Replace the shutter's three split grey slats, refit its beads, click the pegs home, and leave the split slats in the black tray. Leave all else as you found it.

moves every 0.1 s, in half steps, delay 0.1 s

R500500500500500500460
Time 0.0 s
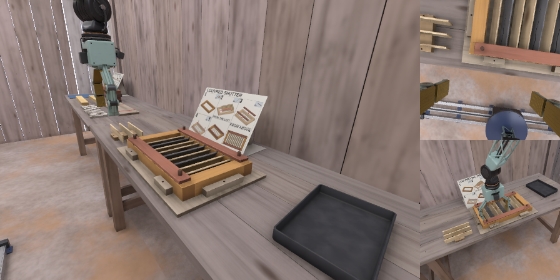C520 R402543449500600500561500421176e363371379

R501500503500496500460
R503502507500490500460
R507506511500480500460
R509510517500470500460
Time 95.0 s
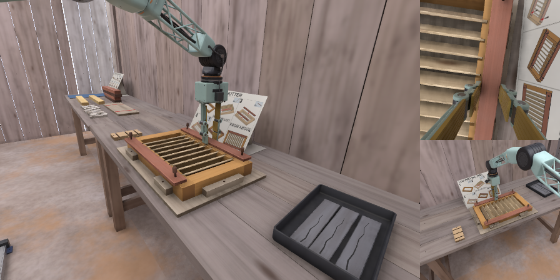C520 R501576476500600500579500561043e423448398

hold
R497500498
R492500493
R487500490
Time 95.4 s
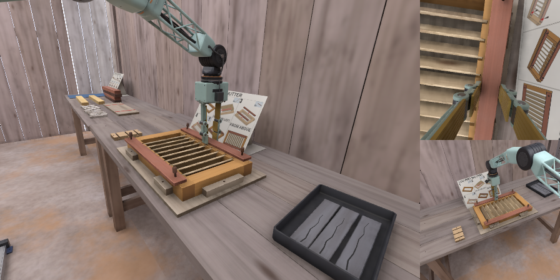C520 R500576476500600500579500561043e422447398

R486500489
R487498490
R489498491
hold
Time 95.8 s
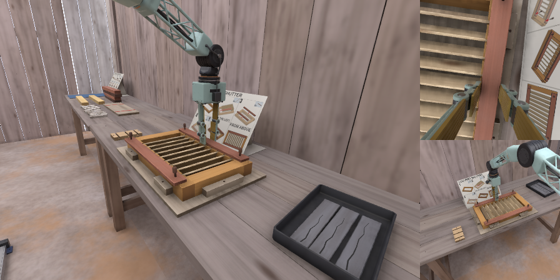C520 R498576474500600500579500561043e421442397

R498498499500500500518
hold
hold
hold
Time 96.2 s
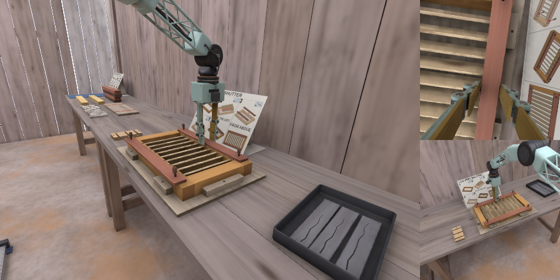C520 R497575473500600500579499561061e421442397

hold
hold
R500484500
R497464498
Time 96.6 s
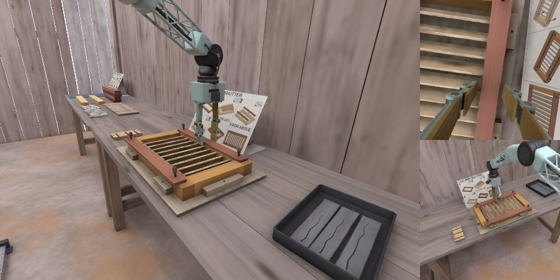C520 R497574473500600500579500561061e421441397

R482436487
R462428470
R438440451
R421464437499500502503
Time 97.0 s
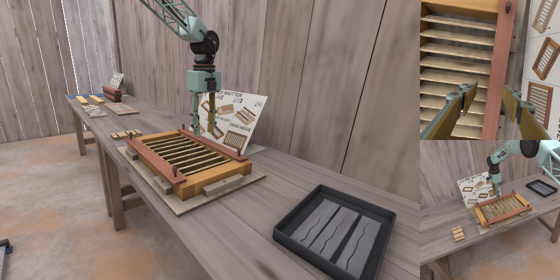C520 R487561466501600501579498561061e415423392

R413488432
R411494431
R409498430
R410500428
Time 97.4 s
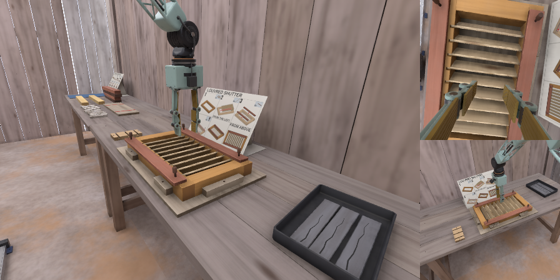C520 R471560453502600502579497561064e405403384

R409500430
R409502430
R413506432
R419512437
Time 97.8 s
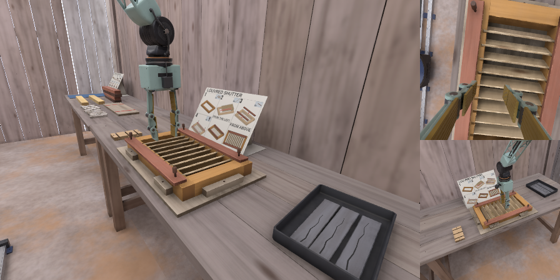C520 R450561437502600502579497561064e396389378

R442520454
R465524472
R486520489
R495508497
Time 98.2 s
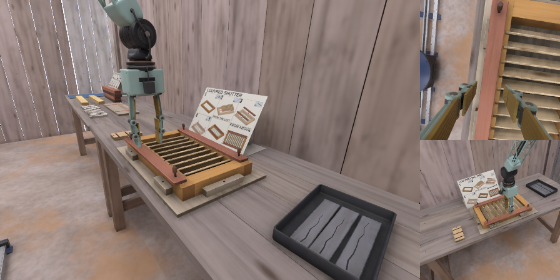C520 R443564432501600501579498561064e393387377

hold
hold
hold
hold
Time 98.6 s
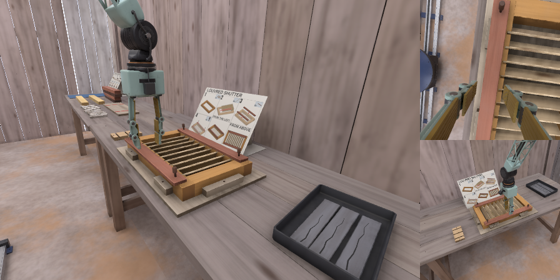C520 R443564432500600500579500561064e394387377

R500512500
R500526500
R502540501
R500546500
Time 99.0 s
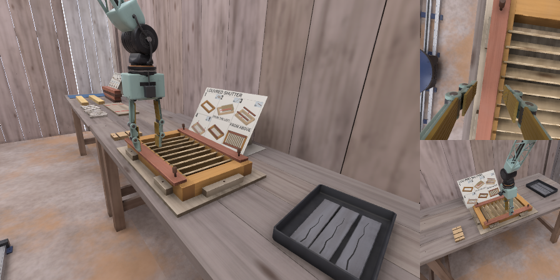C520 R444570432500600500579500561064e396390379

R500540500500500500500
R500530500
R500516500
hold
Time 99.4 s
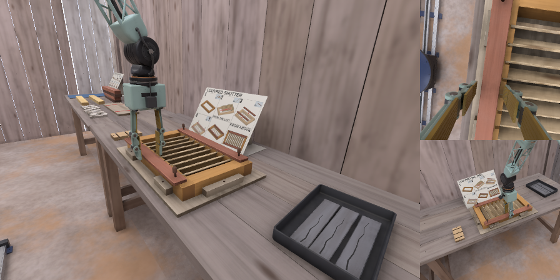C520 R444576432500600500579500561064e398394382

R500500500
R500498500500500500460
R500500500500500500460
R500500500500500500460
